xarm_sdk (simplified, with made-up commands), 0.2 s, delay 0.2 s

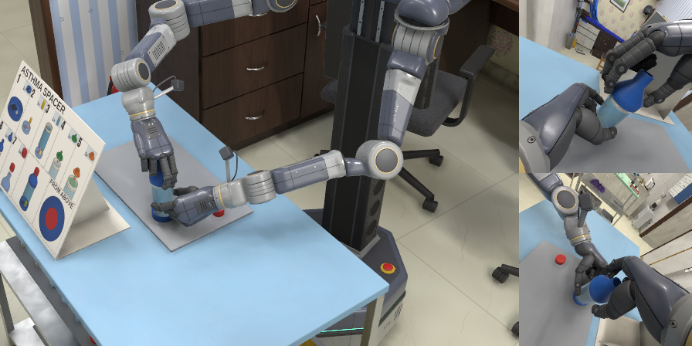R 641 -113 132, 1 -1 -100, 37 93 -1, 64, tips 15 7 124, 23 86 126, 6 86 125, -10 40 66, -21 39 59. L 642 -108 59, 0 -91 -40, -100 0 0, 28, tips 15 -17 124, 14 -76 125, 6 -45 63, -10 -43 56, -22 -42 51. Base. Camera 1625 888 1251, -63 -46 -62, -61 79 4
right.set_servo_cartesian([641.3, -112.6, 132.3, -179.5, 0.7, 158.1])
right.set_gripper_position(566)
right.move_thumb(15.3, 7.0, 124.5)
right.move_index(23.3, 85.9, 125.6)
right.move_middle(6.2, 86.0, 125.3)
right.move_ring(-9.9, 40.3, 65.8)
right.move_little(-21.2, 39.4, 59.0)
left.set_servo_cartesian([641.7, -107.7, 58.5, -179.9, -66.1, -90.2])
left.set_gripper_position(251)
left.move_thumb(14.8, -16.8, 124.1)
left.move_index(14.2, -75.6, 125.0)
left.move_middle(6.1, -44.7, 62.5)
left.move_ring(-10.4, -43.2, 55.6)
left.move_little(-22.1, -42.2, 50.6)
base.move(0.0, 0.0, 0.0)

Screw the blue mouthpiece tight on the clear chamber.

right.set_servo_cartesian([642.0, -111.4, 132.4, -179.5, 0.9, 170.4])
right.move_thumb(15.9, 7.0, 124.4)
right.move_index(23.3, 86.7, 125.5)
right.move_middle(6.2, 86.1, 125.3)
right.move_ring(-9.9, 40.4, 65.8)
right.move_little(-21.2, 39.4, 60.0)
left.set_servo_cartesian([641.6, -107.6, 56.1, -180.3, -66.0, -89.9])
left.set_gripper_position(115)
left.move_thumb(15.3, -45.7, 116.3)
left.move_index(18.2, -46.9, 117.2)
left.move_middle(6.1, -44.7, 62.4)
left.move_ring(-10.1, -42.6, 55.9)
left.move_little(-21.7, -42.2, 50.4)
